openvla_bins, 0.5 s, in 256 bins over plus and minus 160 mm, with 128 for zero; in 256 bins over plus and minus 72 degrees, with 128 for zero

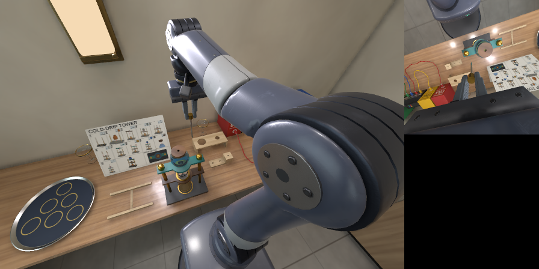R -40 -68 486, -1 67 74, -95 23 -21, 16. Base. Camera 803, 0 -69 -72

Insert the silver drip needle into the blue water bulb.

89 155 112 128 128 128 18 128 128 128
